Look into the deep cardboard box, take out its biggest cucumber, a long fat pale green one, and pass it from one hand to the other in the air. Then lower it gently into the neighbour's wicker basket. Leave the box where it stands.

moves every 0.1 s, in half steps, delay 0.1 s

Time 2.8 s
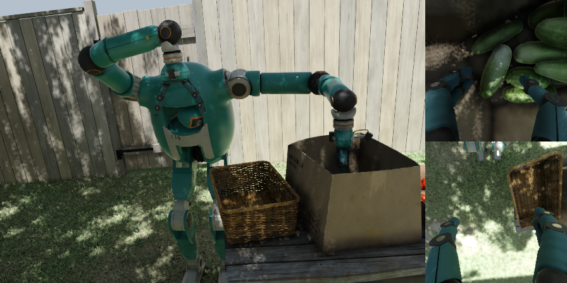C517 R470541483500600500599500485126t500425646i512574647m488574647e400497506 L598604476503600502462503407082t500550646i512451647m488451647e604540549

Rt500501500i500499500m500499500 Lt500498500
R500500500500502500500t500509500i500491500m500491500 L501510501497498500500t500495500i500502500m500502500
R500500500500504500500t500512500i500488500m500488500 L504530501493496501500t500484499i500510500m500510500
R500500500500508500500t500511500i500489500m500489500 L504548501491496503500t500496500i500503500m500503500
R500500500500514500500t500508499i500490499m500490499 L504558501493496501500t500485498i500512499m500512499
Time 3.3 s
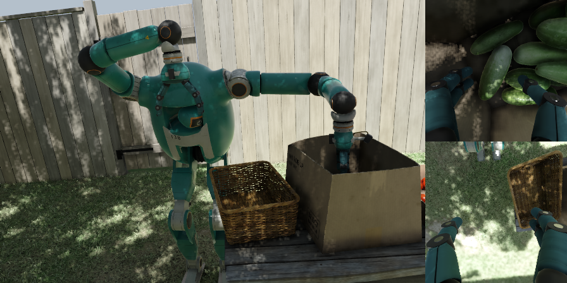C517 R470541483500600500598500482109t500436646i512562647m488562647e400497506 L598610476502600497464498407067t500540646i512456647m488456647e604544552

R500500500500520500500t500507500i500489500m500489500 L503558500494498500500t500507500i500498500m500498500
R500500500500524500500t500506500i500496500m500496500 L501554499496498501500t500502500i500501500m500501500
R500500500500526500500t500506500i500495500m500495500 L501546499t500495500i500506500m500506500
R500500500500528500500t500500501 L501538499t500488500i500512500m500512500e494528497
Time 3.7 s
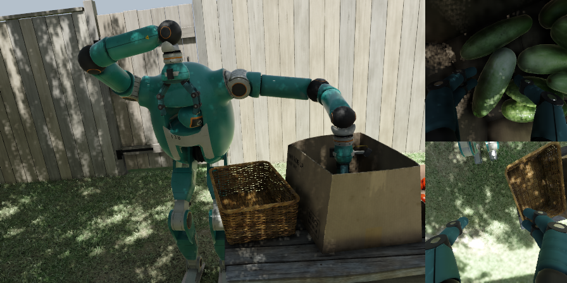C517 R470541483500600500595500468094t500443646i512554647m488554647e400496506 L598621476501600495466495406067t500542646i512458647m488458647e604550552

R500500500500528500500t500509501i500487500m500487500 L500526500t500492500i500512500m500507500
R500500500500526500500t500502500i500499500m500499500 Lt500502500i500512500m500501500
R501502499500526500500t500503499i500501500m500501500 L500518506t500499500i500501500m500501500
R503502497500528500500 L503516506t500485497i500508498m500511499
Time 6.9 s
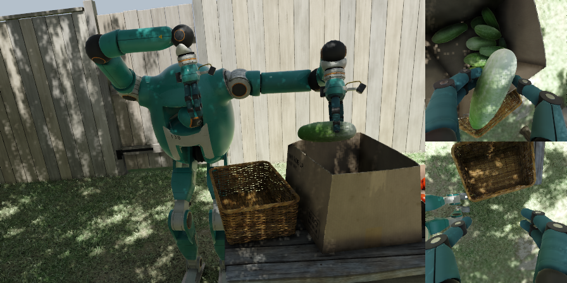C517 R486544483511599487484489402086t500448646i512551647m488551647e408487510 L580560460489591459464458416053t500535645i512470646m488460647e604536550

R537512503500530486500 L394488506498506507500
R538512505503532486500 L392494507498508507500
R541514505504532485500 L395498513498508510500t500468490m500527494
R540516503504530485500 L397504517498508510500
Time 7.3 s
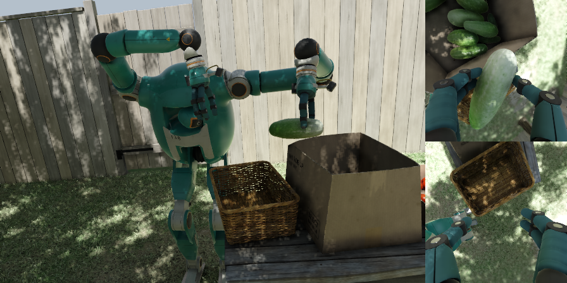C517 R495547484518597485459493409086t500448646i512551647m488551647e413488510 L556559462483589458462455419053t500535645i512470646m488460647e603530546

R540516506506530483500 L398516524497510511500
R540516506506528483500 L403526530497510514500
R537516506507526485500 L419534534497510514500
R530514505506522486500 L436536534497510514500
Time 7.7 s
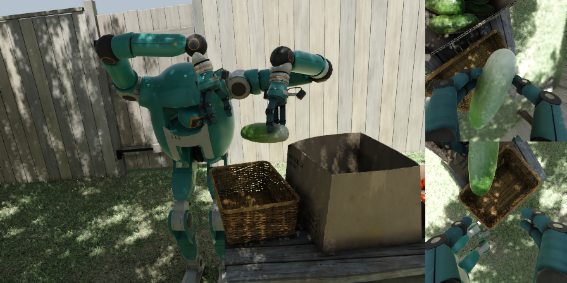C517 R504550485526595485440503420086t500448646i512551647m488551647e416490509 L534563468473587458460450423053t500535645i512470646m488460647e602527544

R521510505503514489500 L456530529497508511500
R514506503502510493500e506496503 L471520519497506508500e504514507
R507504502 L486510511
hold
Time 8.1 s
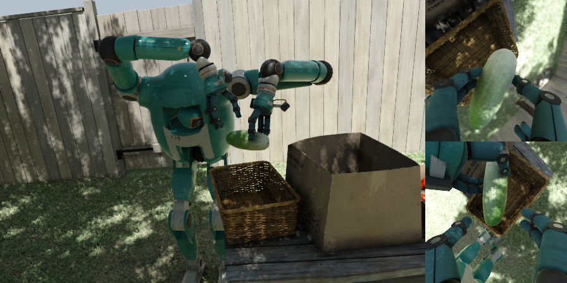C517 R508552485531594484432510427086t500448646i512551647m488551647e418490509 L525569473465584458459446426053t500535645i512469646m488460647e603530545

R500500500
hold
R501502499t500503500i500497500m500497500
R509516494500498500500t500508500i500494500m500494500 L500498500
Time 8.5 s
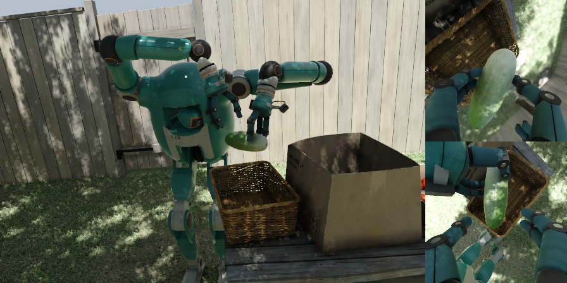C517 R509553485531594484432510427085t500448646i512551647m488551647e418490509 L525569473464583458460446426053t500535645i512469646m488460647e603530545

R517532492503494500500t500502500i500497500m500497500
R523544489503492500500t500509500i500493500m500493500 L500498500501500501500
R523552489501494501500t500519498i500485499m500485499
R520550492t500501500i500497500m500497500
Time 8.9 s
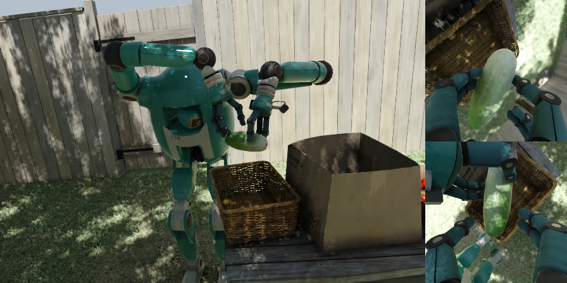C517 R513562483531594487435511425066t500459646i512542647m488542647e423497507 L525569473464583458460446426053t500535645i512470646m488460647e603530545

R516546493i500498500m500498500
R513538493t500499500i500494500m500494500e517516497
R510530496t500511500i500488500m500488500
R506518500t500512500i500499500m500488500
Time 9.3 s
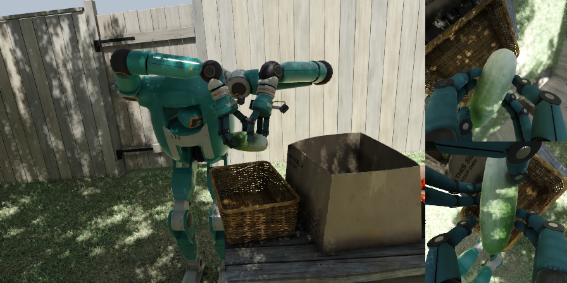C517 R516570481530594486435510425058t500461645i512538647m488535647e427501506 L525570473465584458459446426053t500534645i512469646m488459647e603530545

Ri500502500m500501500
R503504503t500510498i500490499m500491498
Rt500521494i500477496m500479495
Rt500530489i500469493m500470492
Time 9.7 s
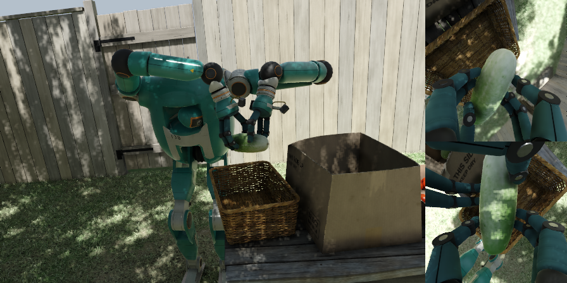C517 R516571481531594486435510425055t500465646i512538646m488535647e427502506 L525570473465584458459446426053t500534645i512468646m488459647e603529545

Rm500472492
Rt500531489i500470493m500472492
Li500525494m500529493
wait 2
L497494500t500484496i500513498m500515498
Lt500499500i500501500m500501500
L499494501t500501500i500499500m500499500
L499494501t500503500i500498500m500498500
L499496501499500501500t500504500i500498500m500498500
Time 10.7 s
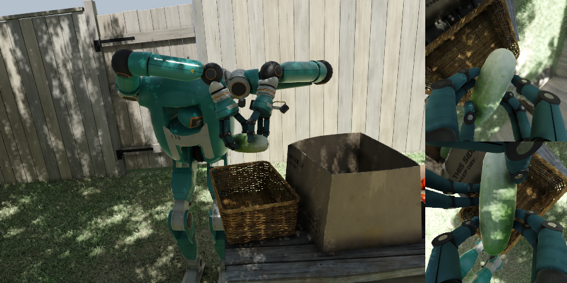C517 R516571481531594486435510425052t500466645i512537646m488534647e427502506 L525570473465584458459446426057t500534645i512465646m488455647e603530545

L499494501t500510500i500492500m500495500
L504480510t500517500i500483500m500487499
L511464520500500503500i500482499m500486498
L526450530i500490500m500492499
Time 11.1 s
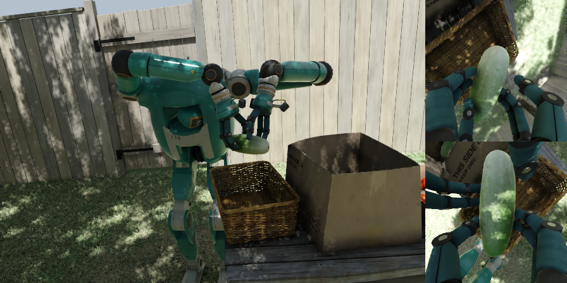C517 R516572482531594487435511424051t500466645i512536646m488533646e427502506 L526566474464583457460445427080t500547645i512453647m488446647e604533547

R500496500 L543444539i500498500m500501500
R503508500496504501500 L564458543m500506500
R504522501494508503500 L584478544i500502500m500508500
R506534503493516507500 L589494539503500500500
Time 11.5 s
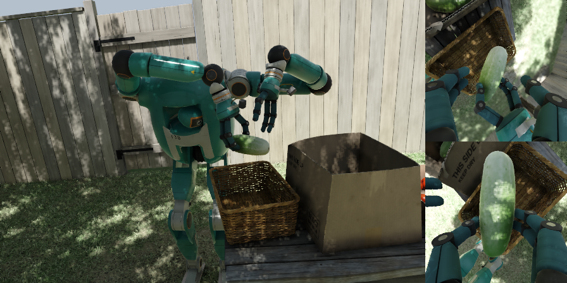C517 R517574481529594485434509426051t500466645i512536646m488533646e429503506 L537556483463582457460444427090t500552645i512447646m488444646e605547555

R507542502490522510500 L580500534i500501500
R506556500487526513500 L560502525
R507568499486526514500e563514522 L541502516
R506582494489522511500e563530519 L520502509
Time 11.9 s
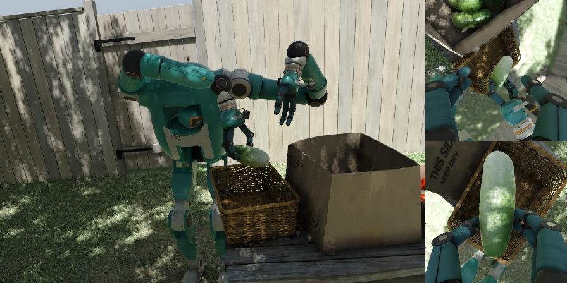C517 R518585481518595474422497438051t500466645i512536646m488533646e441505510 L553556489463583457460444427088t500553645i512448646m488448646e604556563

R506590492491518508500e555548513
R503596489493512504500e542558506 L500500500
R503592489496506501500e532562505
R502580493
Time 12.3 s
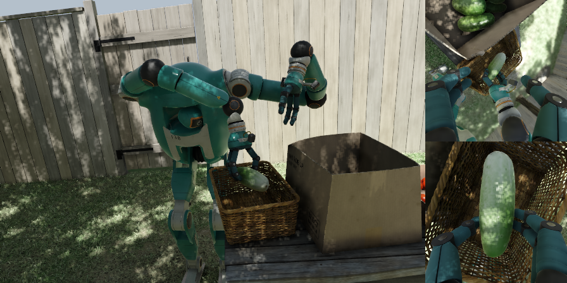C517 R519606479509594466415489448051t500466645i512536647m488533646e450517512 L554556490464583457460445427088t500553645i512448646m488448646e604556563

R501566496
R499550499
R500532500
R501516501
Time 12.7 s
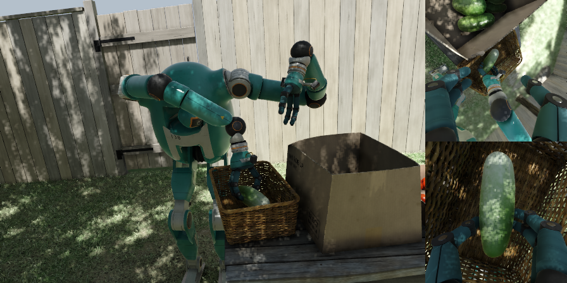C517 R519620478508594466415489448051t500466645i512536647m488533646e452527512 L554556490464583457460445427088t500553645i512448646m488448646e604556563

hold
hold
hold
R500504500
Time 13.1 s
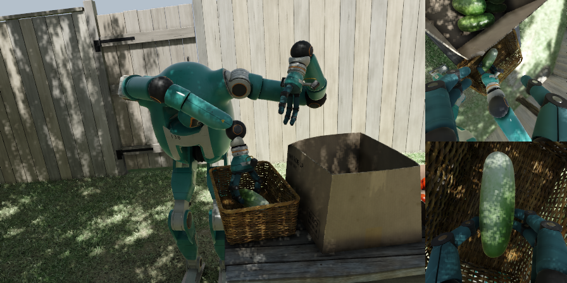C517 R519621478508594466415489448051t500466645i512536646m488533646e453527512 L554556490464583457460445427088t500553645i512448646m488448646e604556563

R500508500
R499512501
R500500500
hold
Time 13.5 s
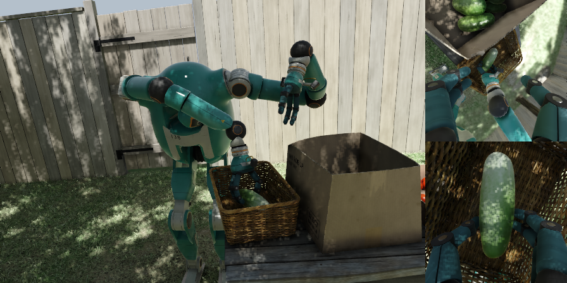C517 R519621477509594466415489448051t500466645i512536646m488533646e453528512 L554556490464583457460445427088t500553645i512448646m488448646e604556563

hold
hold
hold
hold
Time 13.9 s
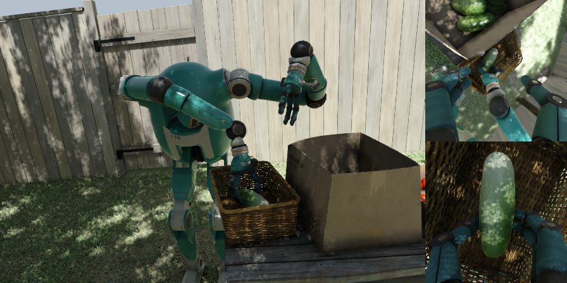C517 R519621477508594466415489448051t500466645i512536646m488532646e452528512 L554556490464583457460445427088t500553645i512448646m488448646e604556563

R500500503t500524493i500478495m500480495
R500498503t500508498i500493499m500493499
Rt500499500i500501500m500501500
Rt500498500i500502500m500502500
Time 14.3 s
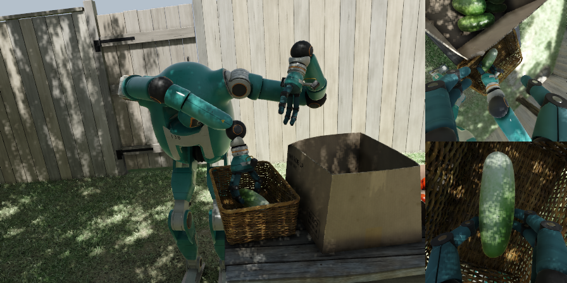C517 R519621478508594466415489448054t500464645i512537647m488533646e452528512 L554556490464583457460445427088t500553645i512448646m488448646e604556563

Rt500498500i500503500m500503500
R499496499t500498500i500504500m500504500
R499482501t500490500i500511500m500512500
R497462506t500489500i500508500
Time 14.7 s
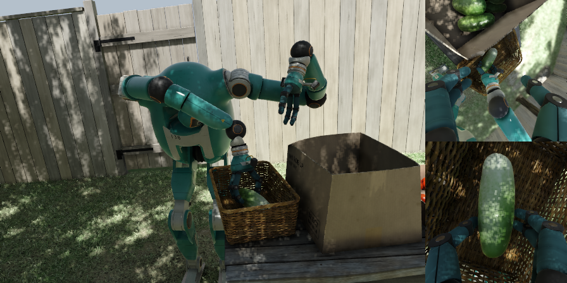C517 R519620478509594466415489448064t500459645i512542647m488539646e452526512 L554556490464583457460445427088t500553645i512448646m488448646e604556563

R496440510t500492500i500504500m500507500
R496426515t500498500e489438500
R494416520e486428503
R493412527e483430505
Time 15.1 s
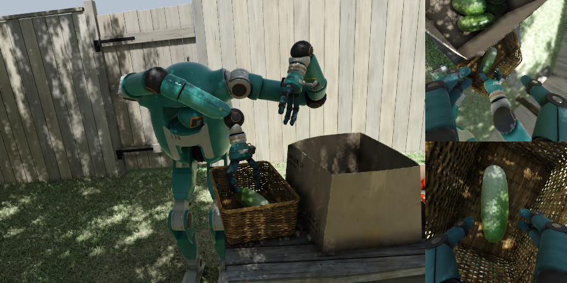C517 R518607481509594466415489448077t500452645i512547647m488546646e449513512 L554556490464583457460445427088t500553645i512448646m488448646e604556563

R493416527
R494432528
R495444521
R497466514
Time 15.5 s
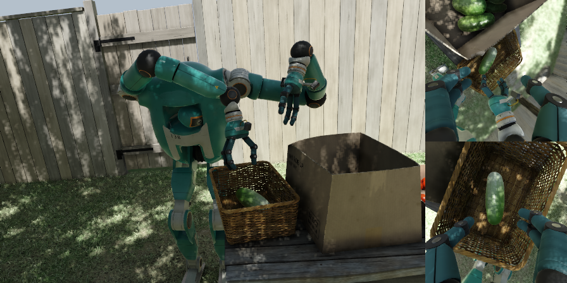C517 R517589487509593466415489448077t500452645i512546647m488546646e445501513 L554556490464583457460445427088t500553645i512448646m488448646e604556564

R499482504
hold
hold
R500502500
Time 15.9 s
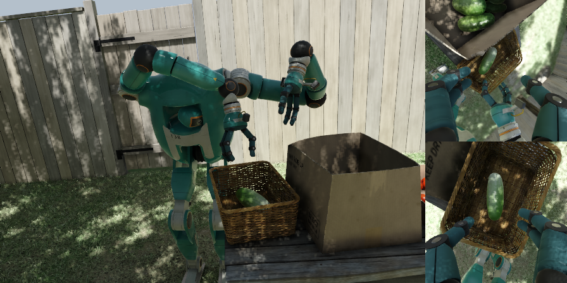C517 R516586488509594466415489448077t500452645i512546647m488546646e444500514 L554556490464583457460445427088t500553645i512448646m488448646e604556564

hold
hold
hold
hold
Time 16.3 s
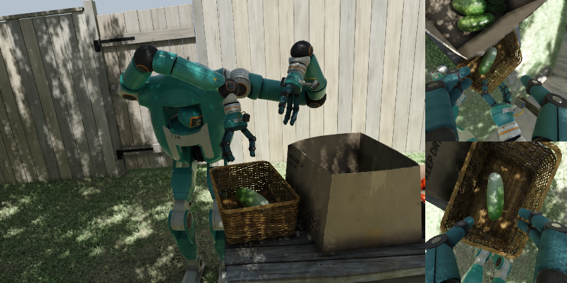C517 R516586488509594466415489448077t500452645i512546647m488546646e444500513 L554556490464583457460445427088t500553645i512448646m488448646e604556564

hold
hold
hold
hold
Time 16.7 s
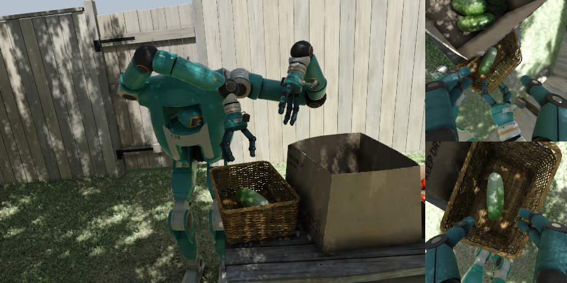C517 R516586488509594466415489448077t500452645i512546647m488546646e444500513 L554556490464583457460445427088t500553645i512448646m488448646e604556564

done
